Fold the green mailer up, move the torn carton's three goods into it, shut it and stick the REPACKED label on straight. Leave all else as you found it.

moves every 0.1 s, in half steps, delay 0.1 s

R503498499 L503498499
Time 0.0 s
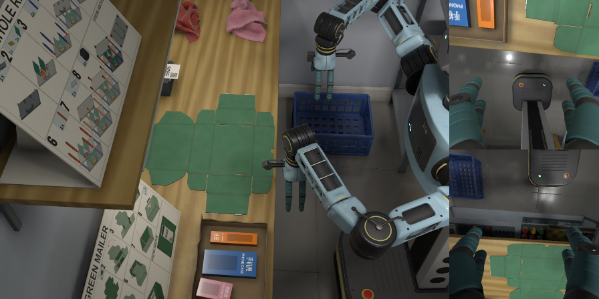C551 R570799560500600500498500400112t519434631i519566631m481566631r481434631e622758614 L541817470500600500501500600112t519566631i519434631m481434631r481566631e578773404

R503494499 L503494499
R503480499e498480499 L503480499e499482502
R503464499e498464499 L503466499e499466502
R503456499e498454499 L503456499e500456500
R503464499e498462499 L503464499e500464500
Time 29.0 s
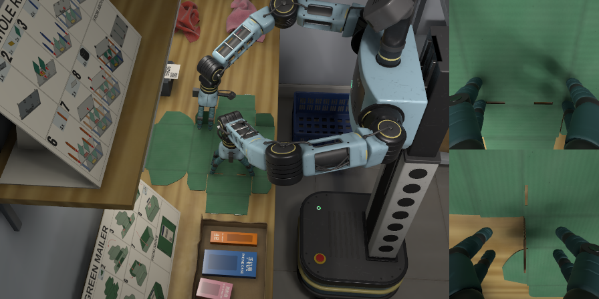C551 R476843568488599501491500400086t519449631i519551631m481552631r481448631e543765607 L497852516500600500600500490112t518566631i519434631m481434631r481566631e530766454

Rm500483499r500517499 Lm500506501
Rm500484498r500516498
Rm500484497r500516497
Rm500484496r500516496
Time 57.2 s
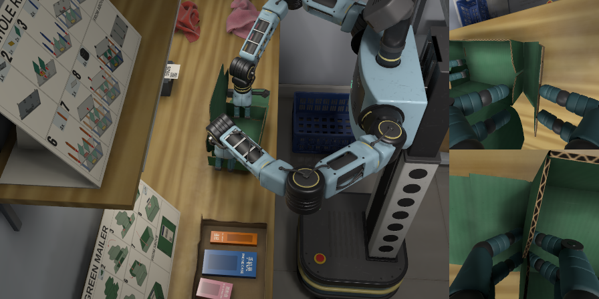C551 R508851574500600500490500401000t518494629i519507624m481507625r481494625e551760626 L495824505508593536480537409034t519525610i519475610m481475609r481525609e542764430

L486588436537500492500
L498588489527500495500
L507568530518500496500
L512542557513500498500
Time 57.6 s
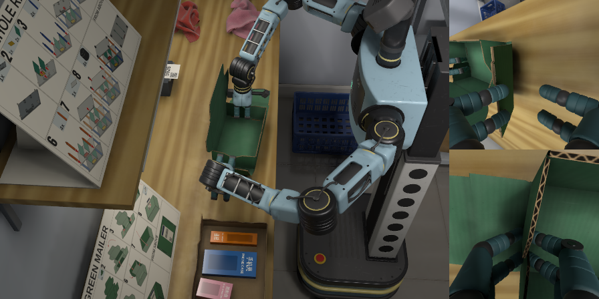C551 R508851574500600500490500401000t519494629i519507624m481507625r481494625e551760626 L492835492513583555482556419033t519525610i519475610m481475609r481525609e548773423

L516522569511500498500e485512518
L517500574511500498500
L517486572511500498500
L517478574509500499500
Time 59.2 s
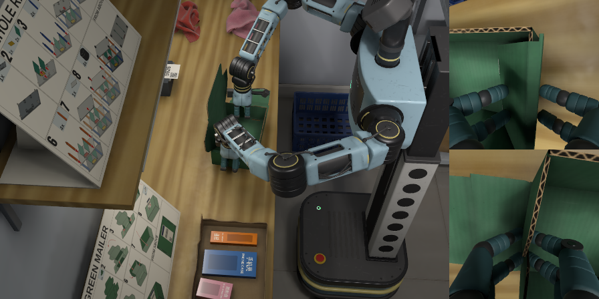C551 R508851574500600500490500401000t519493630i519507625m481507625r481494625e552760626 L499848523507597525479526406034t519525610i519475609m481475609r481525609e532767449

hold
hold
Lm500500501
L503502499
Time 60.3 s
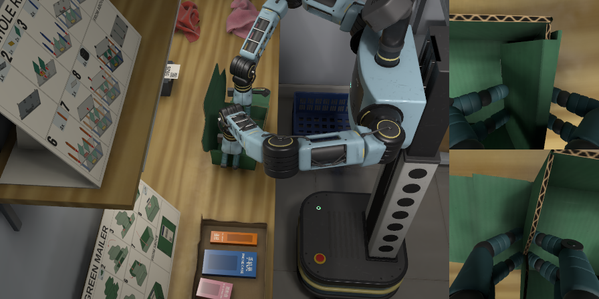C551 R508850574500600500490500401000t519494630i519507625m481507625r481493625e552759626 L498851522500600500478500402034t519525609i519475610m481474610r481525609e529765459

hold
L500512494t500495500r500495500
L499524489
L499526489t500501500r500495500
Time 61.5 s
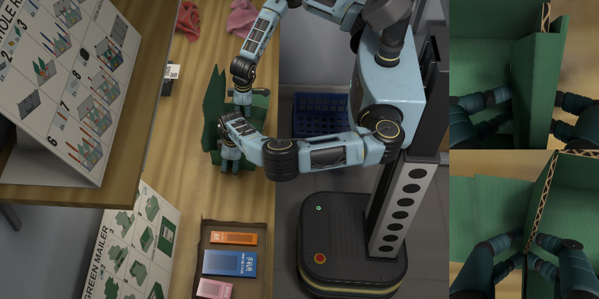C551 R508850574500600500490500401000t519494630i519507625m481507625r481493625e552759626 L498856520500600500478500402017t519517607i519483606m481482606r481514606e529767458

L501502496500500500500i500508495m500508495r500490493
Li500504498r500493495
Lt500494495i500507497m500508496r500489494
Lt500491495i500508497m500509496r500487494
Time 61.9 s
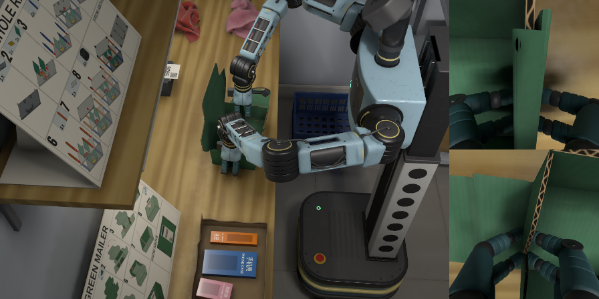C551 R508850574500600500490500401000t519494630i519507625m481507625r481493625e552759626 L498856519500600500479500402009t519514606i519489603m481489603r481510604e529768458

Lr500487493
Lt500495496i500508495
Lt500496497m500509494r500487491
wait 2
L502510501t500498499i500505497m500506497r500490494
L502520501t500500501i500503499m500503498r500493496
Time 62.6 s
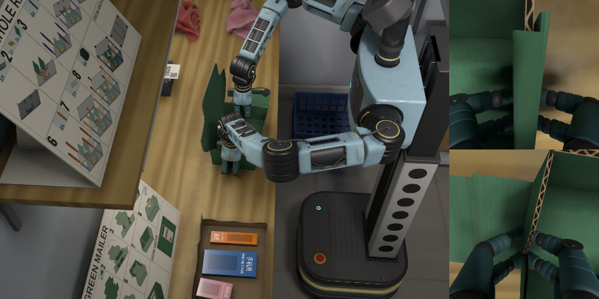C551 R508850574500600500490500401000t519494630i519507625m481507625r481493625e552759626 L498856519500600500479500402004t519510605i519490604m481489604r481509606e529768458

L502530501t500501501i500501500m500502499r500494497
L502536501t500502501i500500501m500501500r500496498
L503536499i500499502m500499502r500497501
Li500499502r500498501
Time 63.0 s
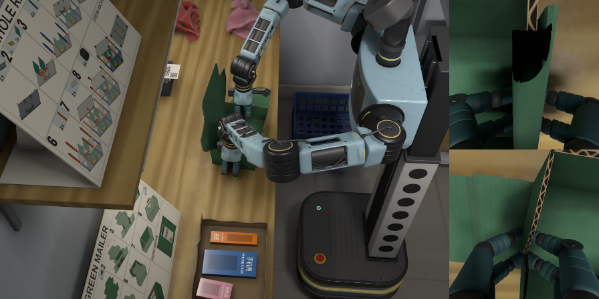C551 R509850574500600500490500401000t519494630i519507625m481507625r481493625e552759626 L497857519499600500479500402006t519511606i519489604m481489604r481509605e529769458

Lt500501500i500499501
Li500499501m500499501
Li500499501
R498500499 Lt500501501r500498500
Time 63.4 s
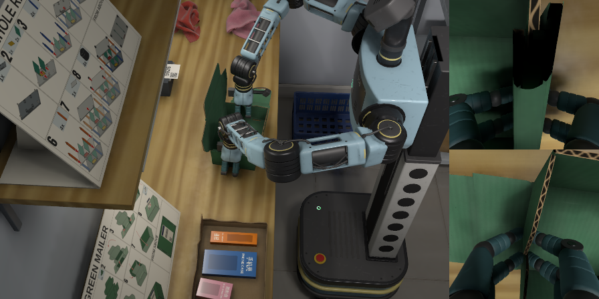C551 R509850574500600500490500401000t519494630i519507625m481507625r481493625e552760626 L497857519499600500479500402009t519513607i519488606m481487606r481510606e529769458

Li500498501m500499501
hold
Lr500498500
hold
R498502499 L498502499500500500500
hold
Lt500499500i500501501m500501501r500496500
Lm500501500
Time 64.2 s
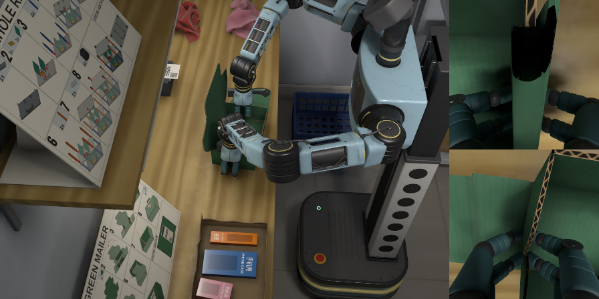C551 R509850574500600500490500401000t519494630i519507625m481507625r481493625e552760626 L497857519499600500479500402011t519514608i519486606m481486607r481510607e529769458

hold
Lt500499500
hold
Lr500497498
L504510499
L508520496501502498500
L512528496499502496500
L510530495
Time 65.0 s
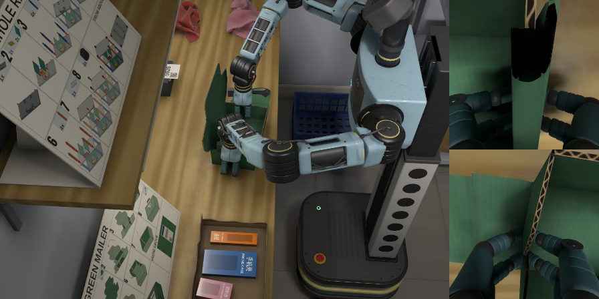C551 R509850574500600500490500401000t519494630i519507625m481507625r481493625e552760626 L497857519499600500479500402008t519512607i519488606m481487607r481509608e529769458

L510528495
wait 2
Rt500510495i500488494m500492496r500508496
Rt500502499i500498499m500499499r500501499
Rt500498501i500501502m500501502r500499502
Rt500497501i500503503m500502503r500498503
Rt500487504i500511505m500510505r500490505
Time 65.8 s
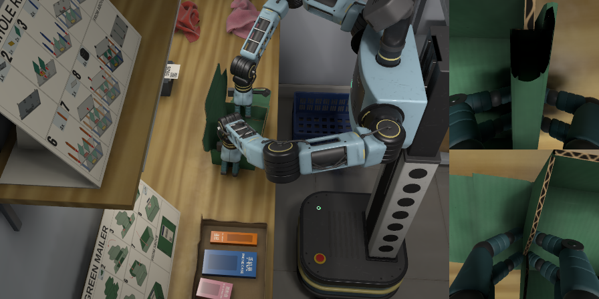C551 R509850574500600500490500401000t519493630i519508625m481508625r481492625e552760626 L497857519500600500479500402008t519512608i519488606m481487606r481509607e529769458

Rt500462506i500544508m500544508r500456508
Rt500454502i500546506m500547506r500452506
Rt500450496i500537501m500537501
Rt500461491i500524496m500524496r500476496
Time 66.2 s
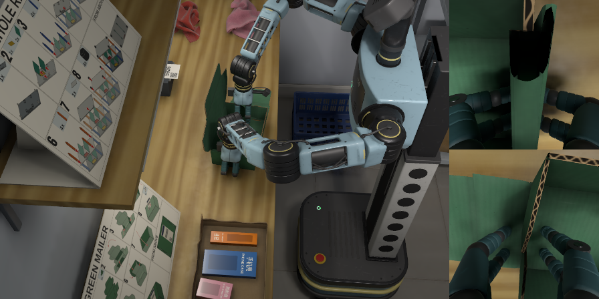C551 R509849574500600500490500401059t519465637i519540636m481540636r481461636e552759626 L497857519500600500479500402008t519512608i519488606m481487606r481509608e529769458

Rt499471488i500514496m500514496r500486496
R499498502t500503498i500498497m500498497r500500497 L508524494t500499499i500502499m500502499r500495497
R502492507t500517502i500492498m500492498r500507498 L508514496t500496497i500505497m500506497r500491495
R502480513t500520504i500490499m500491499r500509499 L508504496i500507496m500507496r500490494
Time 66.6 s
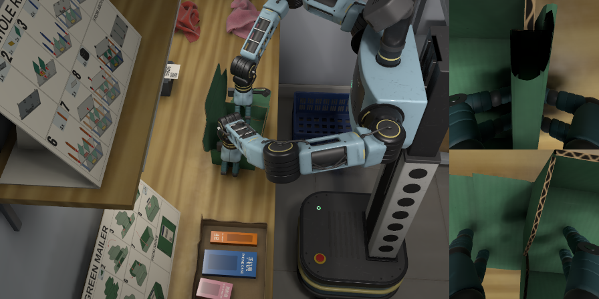C551 R509850574500600500490500401112t519425627i519561632m481561632r481438632e552760626 L497857519500600500479500402008t519512607i519488606m481487606r481509608e529769458

R502458513t500515501i500490499m500490499r500509499 L508496496
R502438511t500513501i500489497m500489497r500510500 L508492496
R504422508t500512497i500488491m500488492r500511495
R506420508t500512490i500485486m500485486r500511490 Lr500491493
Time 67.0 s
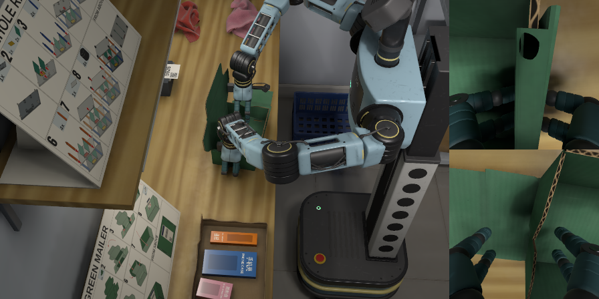C551 R508845576500600500490500401082t519449631i519548631m481548631r481450631e554757629 L498857519501600500478500402005t519510606i519489607m481488606r481508608e530769457

R504428512498500499500t500515484i500484484m500484484r500515484 Lm500507495
R504442520494500500500t500515484i500487486m500487486r500515484
R502458537487500500500t500511488i500491490m500491490r500512487
R504470550480500502500t500504495i500497496m500497496r500508492 L504498499502498501500
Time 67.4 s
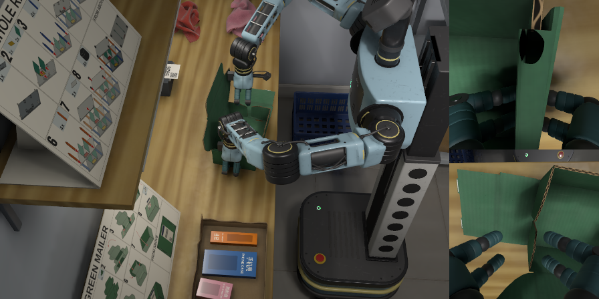C551 R509834578500600498490498401045t519468617i519530615m481530615r481467618e558753632 L498856519501600500478500402005t519511606i519489607m481488607r481508608e530769457

R504482561476500502500t500502498i500498498m500498498r500503497 L511498499502490501500
R505490565473500503500 L518498498500484500500
R504496567473500503500t500504498i500494497m500494497r500505498 L522500497500480500500
R505502565473500503500t500501499i500499499m500499499r500501499 L521504495500480500500
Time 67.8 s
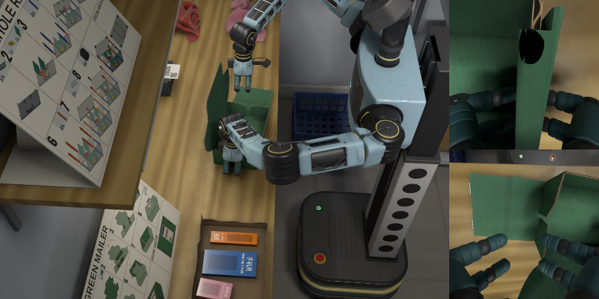C551 R509830587499599486490486401036t519473611i519526610m481526611r481474611e567755641 L499856519501600500482500402005t519511606i519489607m481488607r481508608e530768456

R503512565473500503500t500504498i500494497m500494497r500506497 L514514496e499502502
R504522563476500502500t500499500i500502501m500502501r500499500 L508520496
R504538554480500502500t500499500m500502501 L505518498
R503548546m500503501
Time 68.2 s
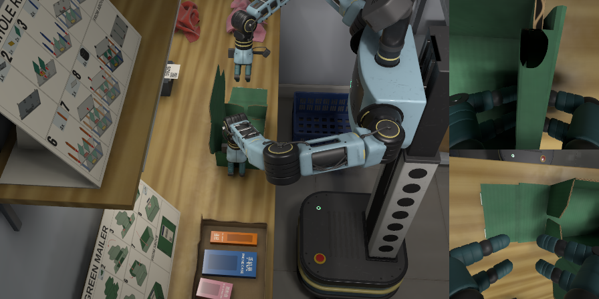C551 R509831597497596472490472405029t519476609i519522608m481522609r481478609e576760649 L502857518500600500490500400005t519511606i519489606m481488607r481508608e530768456

R505556535494500500500
R503558528r500499500 Lt500497498m500507496
R504558525
R503556522
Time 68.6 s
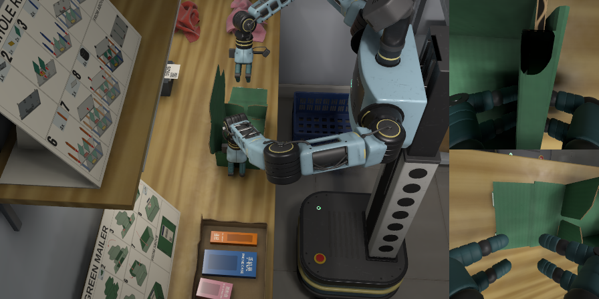C551 R510839603497594466491466406034t519475610i519524610m481525610r481476610e579764650 L502857518500600500491500400005t519511606i519490606m481488606r481508608e530768456

R502550518e496512499
R502538513e494506498 Le497506503
R502522507
hold
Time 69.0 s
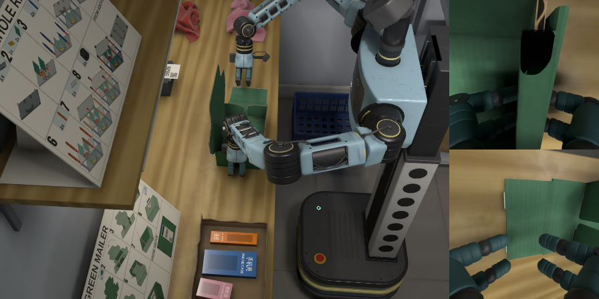C551 R510847607497594466491466407034t519475610i519525610m481525610r481475610e578766650 L502857518500600500491500400005t519511606i519490606m481488606r481508608e530768456

R500502500
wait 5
R499498497
hold
hold
hold
R510512495500504500500
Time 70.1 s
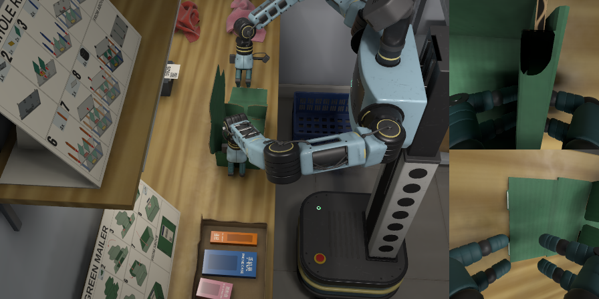C551 R510849607497594466491466406034t519475610i519525610m481525610r481475610e578766650 L502857518500600500491500400005t519511606i519490606m481488606r481508608e530768456

R520524492499506502500
R527536490499508502500
R529536489499508502500
R521526488
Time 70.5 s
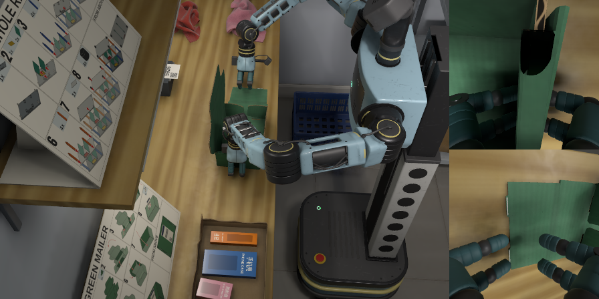C551 R512852607496594466488466407034t519475610i519525610m481525610r481475610e579767651 L502857518500600500491500400005t519511606i519490606m481488606r481508608e530768456

R511514487
R501506484
R499502478
R498498482
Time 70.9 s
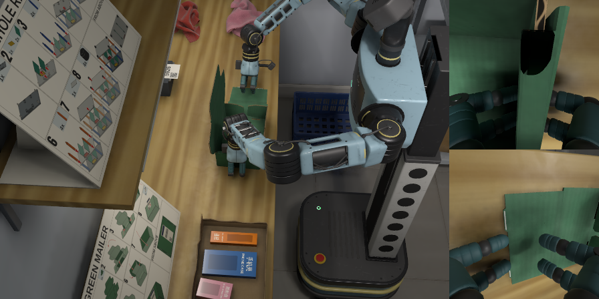C551 R515855605494594466486466407033t519475609i519525610m481525610r481475609e580768651 L502857518500600500491500400005t519511606i519490606m481488606r481508608e530768456

R499494485501500498500
R498488487503500499500
R498480487507500498500
R499470485509500499500
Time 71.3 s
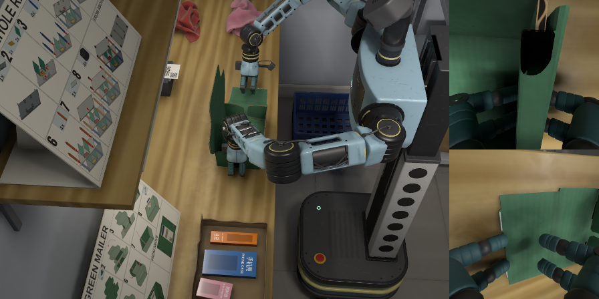C551 R515854604495594467485466407034t519474610i519525610m481525610r481473611e579768651 L502857519500600500491500400005t519511606i519490606m481488606r481508608e530768456

R498464480511500499500t500502499r500503498
R497460473513500498500
R496460469515500499500r500503497
R494462462516500497500r500504497
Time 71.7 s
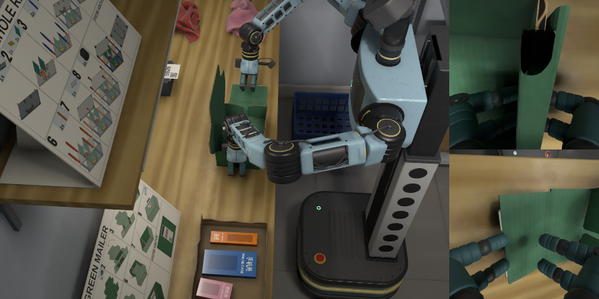C551 R515850603495596471485471405035t519474611i519525610m481525610r481473611e579765651 L502857518500600500491500400005t519511606i519490606m481488606r481508608e530768456

R492464455516500497500t500503498
R492470451516500497500r500504496e459474473
R492476451513500498500e462474474
R495478471506500500500
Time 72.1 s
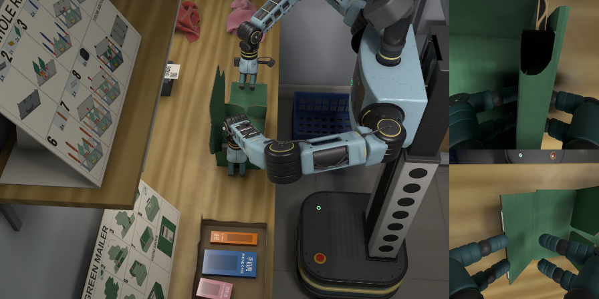C551 R514842598498598482485481403033t519475609i519525610m481525610r481475609e574761648 L502857518500600500491500400005t519511606i519490606m481488606r481508608e530768456

R500482500497500503500r500502499
R505498534488500504500
R510518556482500504500t500499502r500501500
R511544561480500504500
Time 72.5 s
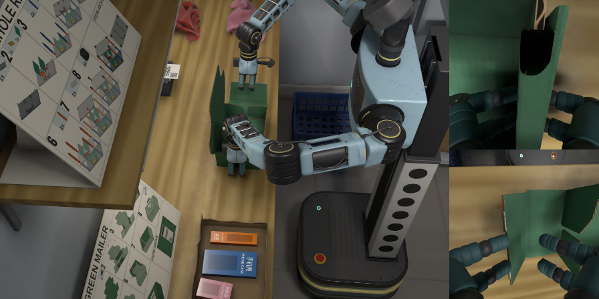C551 R513840596498599484485483403032t519477608i519525610m481525610r481476608e574760647 L502857518500600500491500400005t519511606i519490606m481488606r481508608e530768456

R510562556480500504500
R507568536484500503500t500499500r500499501
R504564514489500502500
R497534478493500502500r500498501
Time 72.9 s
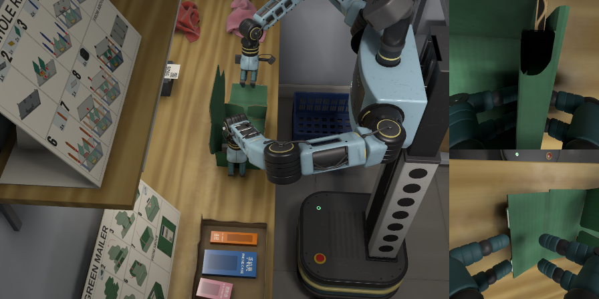C551 R515848605496596472486471405033t519476610i519525610m481525610r481477608e581765651 L502857518500600500491500400005t519511606i519490606m481488606r481508608e530768456

R492498449495500502500
R491458440
R492430444e484474490
R492418449500500500500e488468492
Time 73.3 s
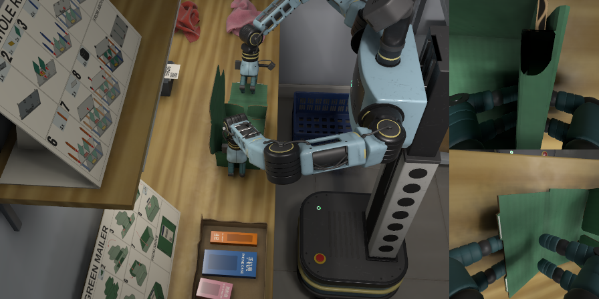C551 R514850600495595468486468406034t519475609i519525610m481525610r481475609e578766650 L502857518500600500491500400005t519511606i519490606m481488606r481508608e530768456

R492414444503500499500e483460488
R491422435505500498500
R488428426507500498500
R486442417511500498500
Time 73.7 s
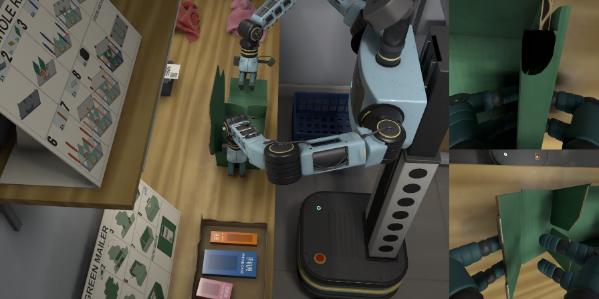C551 R513837592495595469486469406034t519475609i519525610m481525610r481475609e576761649 L502857518500600501491501400005t519511606i519490606m481488606r481508608e530768456

R487452411514500496500
R485468404518500498500
R486482400520500496500r500500501
R487504398520500496500
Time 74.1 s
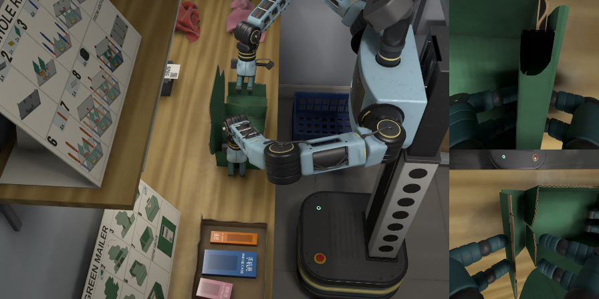C551 R511829579496597476485476404034t519475609i519525610m481525610r481475609e567755641 L502857518500600500491500400005t519511606i519490606m481488606r481508608e530768456

R487522402520500496500
R488538418515500499500
R492542442
R499508491497500501500
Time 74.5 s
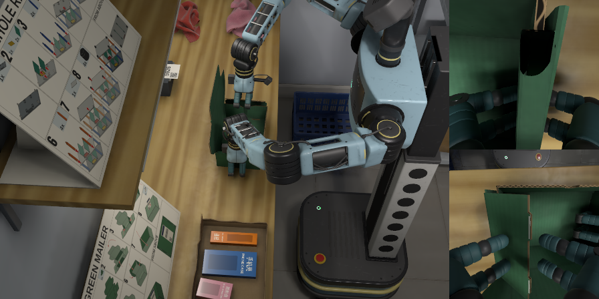C551 R509831564498599488485487402034t519475609i519525610m481525610r481475610e554752628 L502857518500600500491500400005t519511606i519490606m481488606r481508608e530768456

R507466541484500503500r500501500
R514440587475500504500
R520438619468500506500
R523454641464500507500e630528619
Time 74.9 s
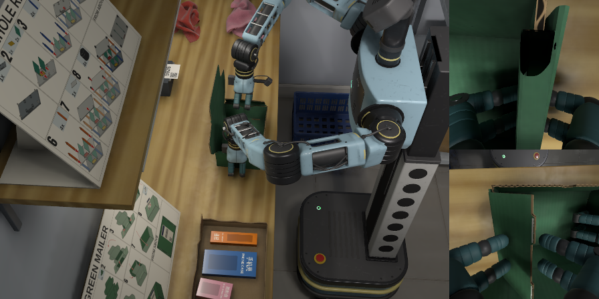C551 R509829566497599483485483403034t519475609i519525610m481525610r481475610e557753632 L502857518500600500491500400005t519511606i519490606m481488606r481508608e530768456

R526476651460500505500e635542604
R525506653458498505500
R525534646458500506500
R518568612459500507500
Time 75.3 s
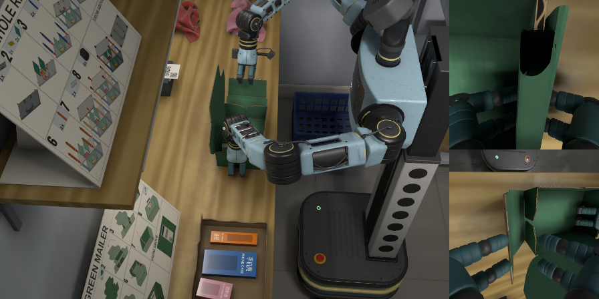C551 R512824588494593463486463408034t519475609i519525610m481525610r481475610e578758649 L502857518500600500491500400005t519511606i519490606m481488606r481508608e530768456

R513590566464500507500
R502586511473500505500
R495568471482500504500
R492542444486502504500
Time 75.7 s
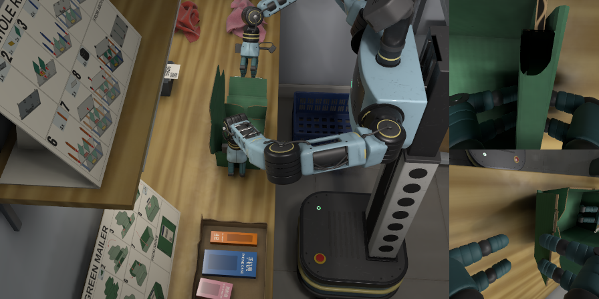C551 R514835601492582444488443418034t519475609i519525610m481525610r481475610e588767654 L502857518500600500491500400005t519511606i519490606m481488606r481508608e530768456

R490522431489502502500
R489500427489500502500
R489482427489500501500
R490476425489500501500
